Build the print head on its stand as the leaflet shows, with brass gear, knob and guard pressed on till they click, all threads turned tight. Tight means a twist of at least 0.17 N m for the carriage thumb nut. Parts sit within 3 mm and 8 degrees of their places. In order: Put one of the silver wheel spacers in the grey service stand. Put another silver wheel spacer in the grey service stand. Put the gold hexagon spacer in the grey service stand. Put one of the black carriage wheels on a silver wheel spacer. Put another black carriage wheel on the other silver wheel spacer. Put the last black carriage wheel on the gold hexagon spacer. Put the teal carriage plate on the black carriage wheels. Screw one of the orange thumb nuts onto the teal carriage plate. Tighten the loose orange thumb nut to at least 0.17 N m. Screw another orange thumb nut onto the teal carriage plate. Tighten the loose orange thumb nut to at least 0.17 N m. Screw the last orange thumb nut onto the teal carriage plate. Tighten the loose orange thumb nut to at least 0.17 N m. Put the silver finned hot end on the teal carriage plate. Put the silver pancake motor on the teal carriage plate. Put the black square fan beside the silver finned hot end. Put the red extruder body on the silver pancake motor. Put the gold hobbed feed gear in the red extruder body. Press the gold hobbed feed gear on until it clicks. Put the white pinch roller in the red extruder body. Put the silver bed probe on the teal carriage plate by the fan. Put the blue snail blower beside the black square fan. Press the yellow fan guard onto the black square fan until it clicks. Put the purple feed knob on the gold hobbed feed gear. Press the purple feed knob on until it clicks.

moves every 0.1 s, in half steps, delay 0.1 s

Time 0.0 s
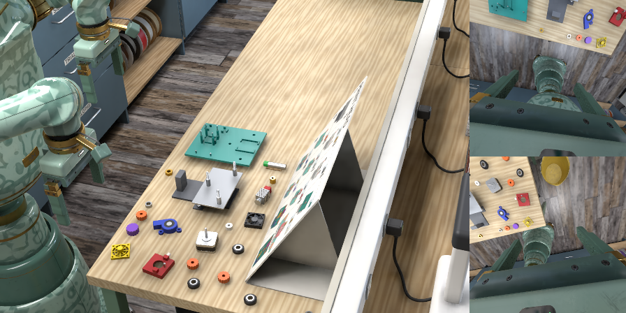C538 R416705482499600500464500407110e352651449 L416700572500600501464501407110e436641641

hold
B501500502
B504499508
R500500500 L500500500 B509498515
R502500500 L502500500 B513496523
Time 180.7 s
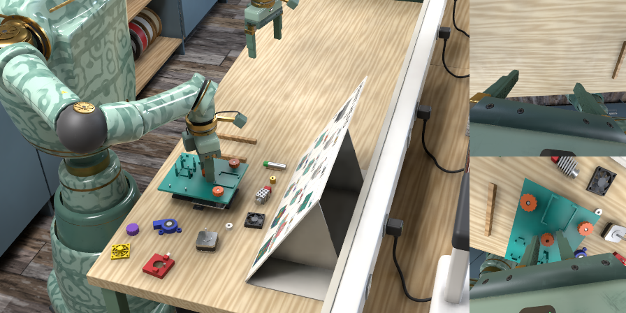C538 R467750552499600500539500408034e418678503 L506731663500600500440500420110e472671727

R498498500500392500500
R498500502500390500500
R500500502500390498500
R500500500500390498500
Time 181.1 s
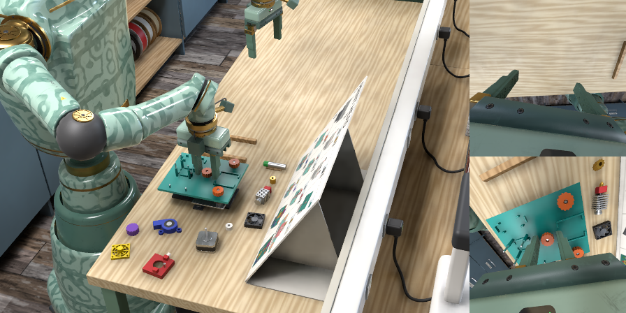C538 R467750552499600500597501475034e417682502 L506731663500600500440500420110e472671727

R498500500500392500500
R500498500498392500500
R500500500500390498500
R498500500500390498500
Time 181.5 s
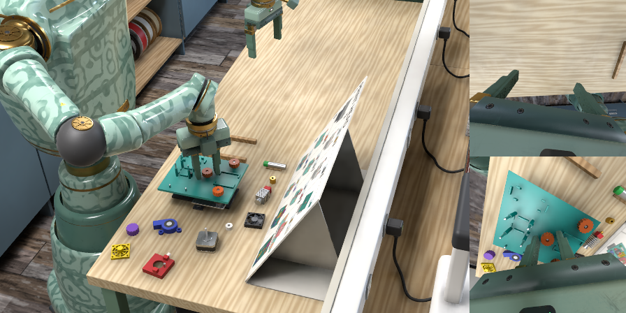C538 R467750552499600500585501553034e416686502 L506731663500600500440500420110e472671727

R498500500500392500500
R500498500500392500500
R500500500500390500500
R500498500500390498500
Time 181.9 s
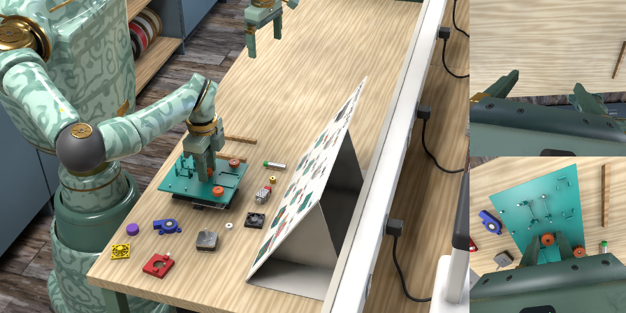C538 R467750552499600500521500598034e416689503 L506731663500600500440500420110e472671727

R498500500500390498500
R498500500500392500500
R498500500500392500500
R500500502500390500500e495524505
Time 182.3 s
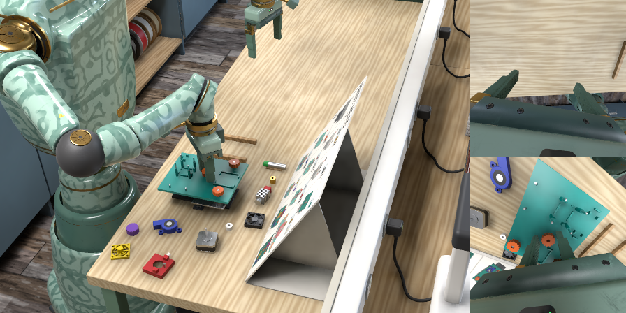C538 R467750552499600500443499582034e415693503 L506731663500600500440500420110e472671727

R500500502500390498500
R500498500500398498500
R500500500500436500500
R498500500
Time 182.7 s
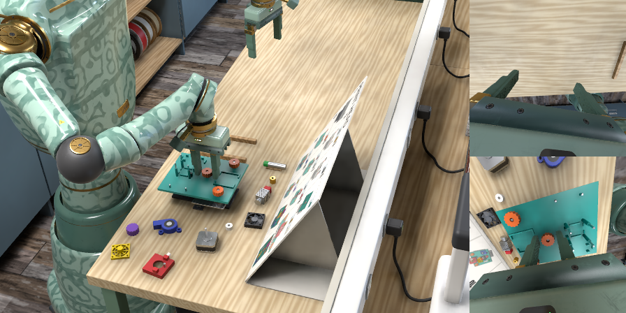C538 R467750552500600500405500531034e414697504 L506731663500600500440500420110e472671727

hold
R498498500500500500478
hold
hold
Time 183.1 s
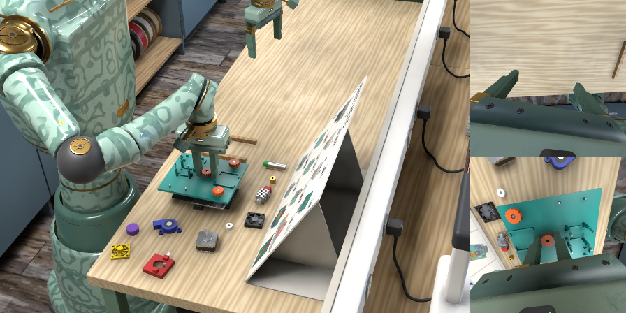C538 R467750552499600500404499527022e414697504 L506731663500600500440500420110e472671727

hold
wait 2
R500500500500546500500
R500500500500590500500
R500500500500608500500
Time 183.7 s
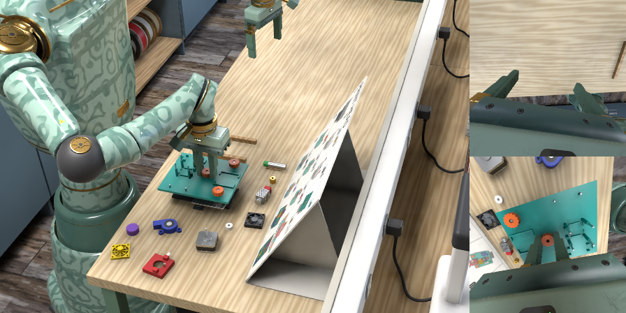C538 R467750552499600500417499556022e414695504 L506731663500600500440500420110e472671727

R500498500500608500500
R500498500500608500500
R500498500500610500500
R500498500500610500500
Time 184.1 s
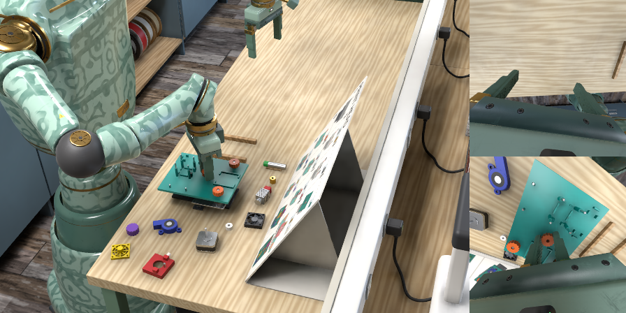C538 R467750552500600500483500599022e415692503 L506731663500600500440500420110e472671727

R500498500500610500500
R500498500500610500500
R500498500500608502500
R500498500500608502500
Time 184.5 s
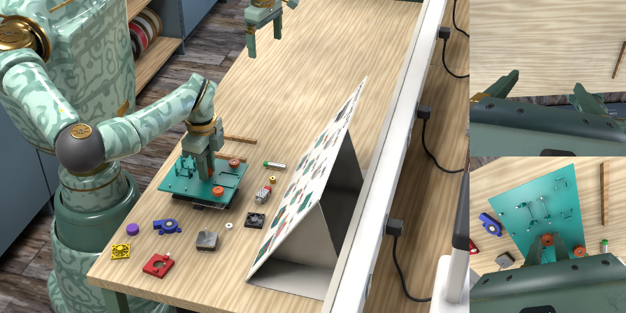C538 R467750553500600500560500580022e416688503 L506731663500600500440500420110e472671727

R500498498500610500500
R500498498500610500500
R500498498500608502500
R500498498500608500500
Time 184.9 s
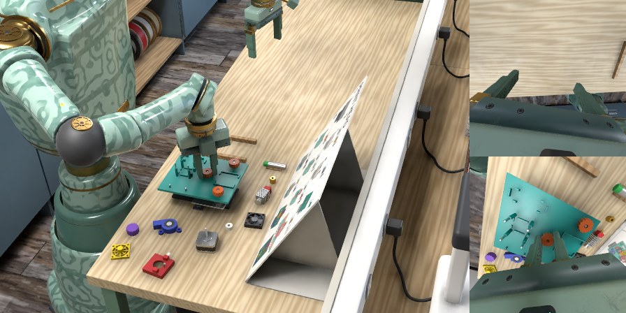C538 R467750553500600500599500512022e417684502 L506731663500600500440500420110e472671727

R500498498500610500500
R500498498500610500500
R500498498500610500500
R500498500500610500500
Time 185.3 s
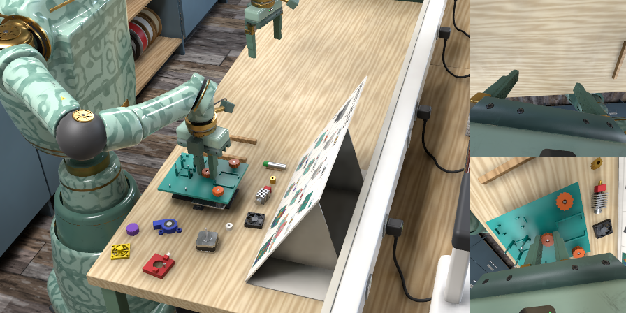C538 R467750553500600500577500436022e418680502 L506731663500600500440500420110e472671727

R500498500502608500500
R500498500502608500500
R500498500502610500500
R500498500502610500500
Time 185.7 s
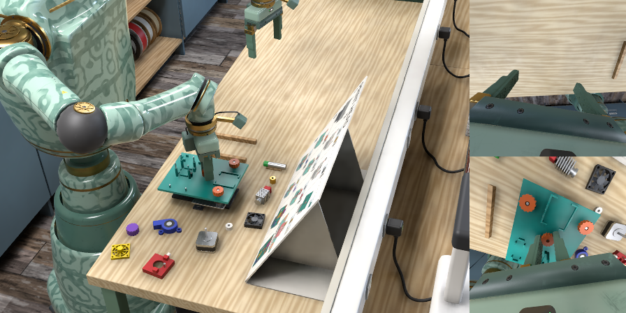C538 R467750552500600499507499400022e419677503 L506731663500600500440500420110e472671727

R500498500502608500500
R500498500502608500500
R500496500502610500500
R500496500500610500500
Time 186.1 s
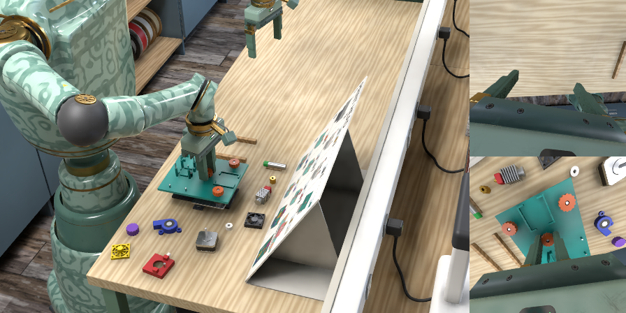C538 R467750552499600499440499420022e420674503 L506731663500600500440500420110e472671727

R500496502500610500500
R500496502500610500500
R500496502500602500511
R500496502500564500500
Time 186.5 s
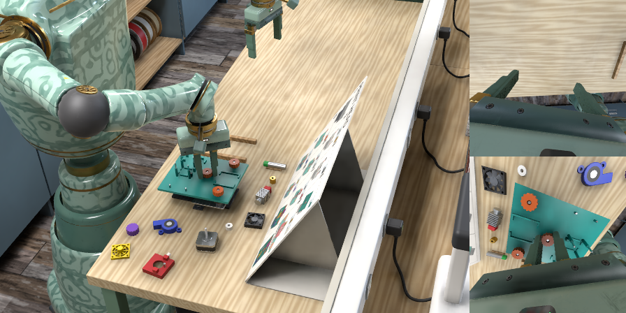C538 R467750552499600500400499497033e421668504 L506731663500600500440500420110e472671727

R500498500
hold
hold
hold
R498500500500456500500
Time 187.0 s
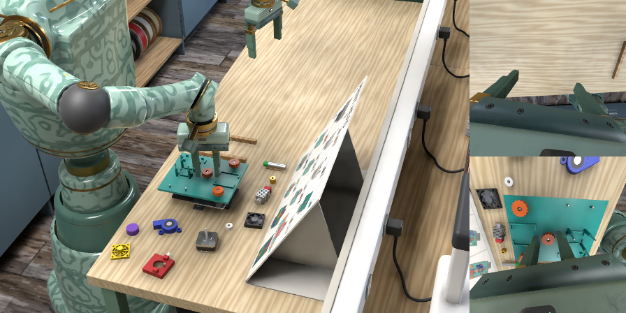C538 R467750552499600500400499506033e421668504 L506731663500600500440500420110e472671727

R498500500500410500500
R500500500500392498500
R500500500500392500500
R500498500500392500500
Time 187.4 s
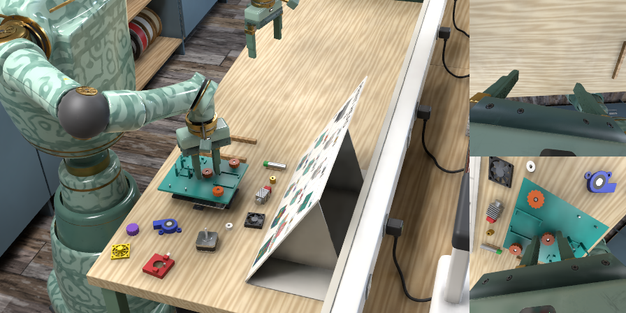C538 R467750552500600500415500447033e420672503 L506731663500600500440500420110e472671727

R498498500500390500500
R498500500500390500500
R498500500500392500500
R500500500500392500500
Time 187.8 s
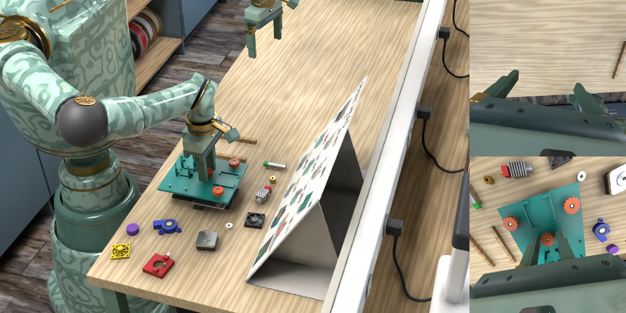C538 R467750552499600500480500402033e419676503 L506731663500600500440500420110e472671727

R500500500500390500500
R498500500500390500500
R498498500500392498500
R498498500500392498500
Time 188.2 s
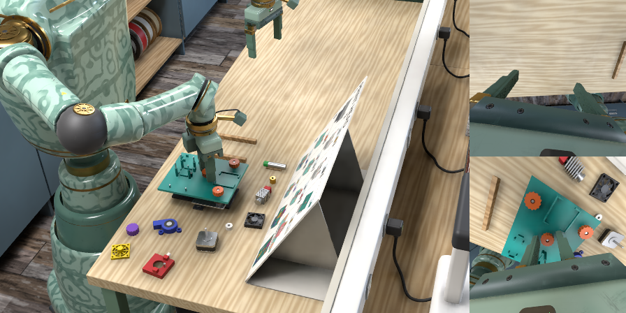C538 R467750552499600500557501418033e418680502 L506731663500600500440500420110e472671727

R500500500498392500500
R500500500498390500500
R500500502500390500500
R498500502500392500500
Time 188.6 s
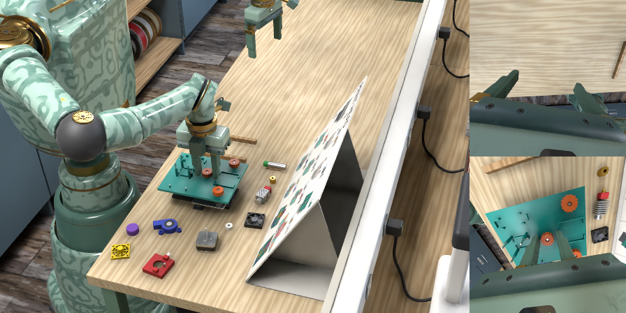C538 R467750552499600500599501485033e417683502 L506731663500600500440500420110e472671727

R500498500500392498500
R500498500500392498500
R498500500500390500500
R498500500500390500500
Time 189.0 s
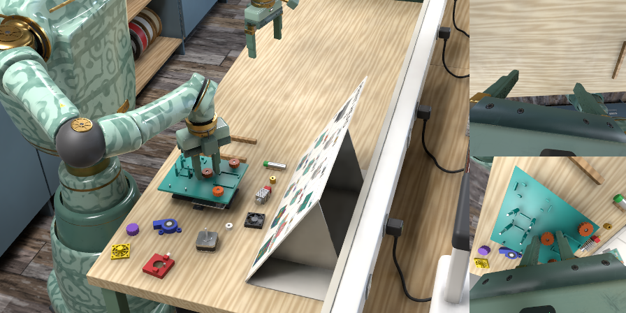C538 R467750552500600500585500552033e416686502 L506731663500600500440500420110e472671727

R500500500500392500500
R500500500500392500500
R500498500500392498500
R498500500500390498500
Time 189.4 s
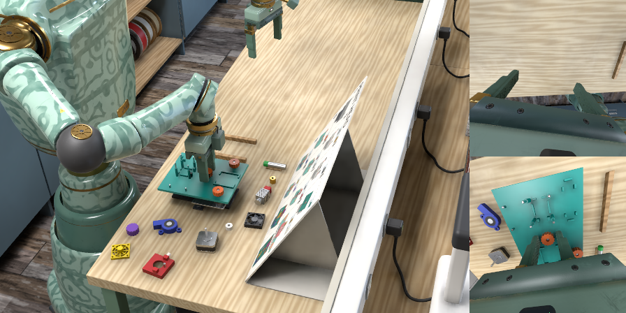C538 R467750552499600500521500598033e416690503 L506731663500600500440500420110e472671727

R498500500500390500500
R500500502500392500500
R500500500500392500500
R498498500500390498500
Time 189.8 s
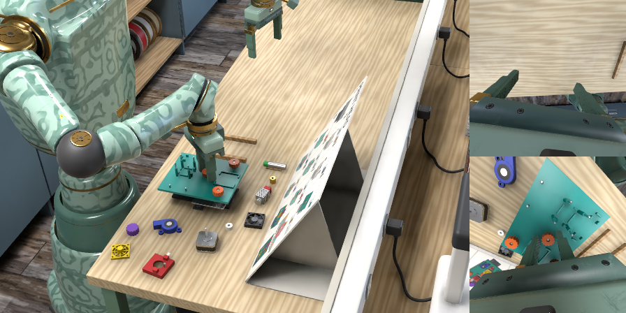C538 R467750552499600500444500583033e415693504 L506731663500600500440500420110e472671727

R498498500500398498500
R498500500500436500500
hold
hold
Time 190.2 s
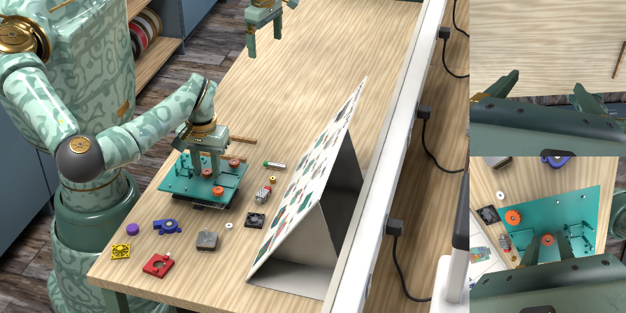C538 R467750552499600500404499528033e414696504 L506731663500600500440500420110e472671727

R500498500500500500479
hold
hold
hold
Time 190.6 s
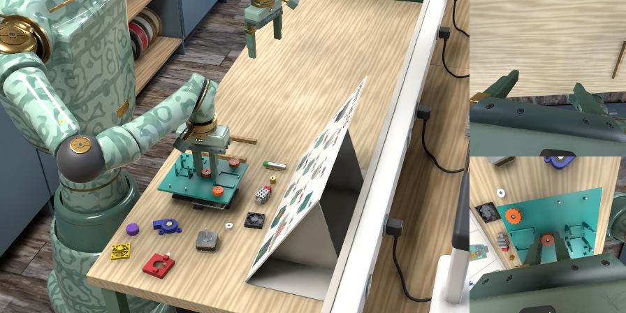C538 R467750552499600500404499528024e414696504 L506731663500600500440500420110e472671727

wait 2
R500498500500546500500
R500498500500590500500
R500498500500608500500e502490496
R500498500500608500500
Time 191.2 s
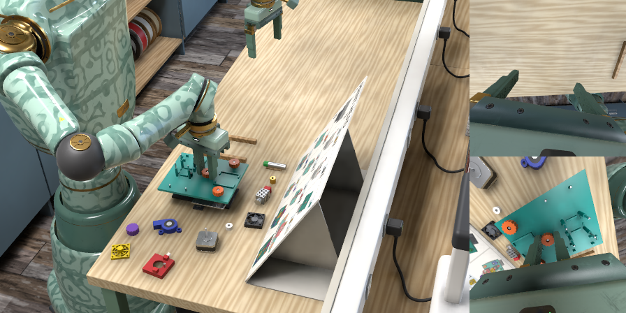C538 R467750552499600500431500572024e414694504 L506731663500600500440500420110e472672727

R500498500500610500500
R500498500500610500500
R500498500500608500500
R500498500500608500500
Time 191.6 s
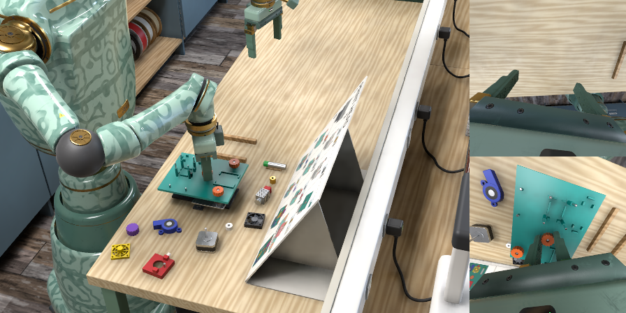C538 R467750552500600500504500600024e415691503 L506731663500600500440500420110e472672727

R500498500500610500500
R500498500500610500500
R500498500500610500500
R500498500500608500500
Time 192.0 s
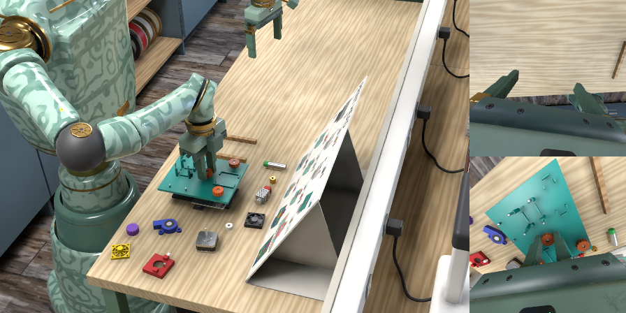C538 R467750553500600500568500573024e416688502 L506731663500600500440500420110e472672727

R500498500502608500500
R500498498502610500500
R500498498500610500500
R500498498500610500500
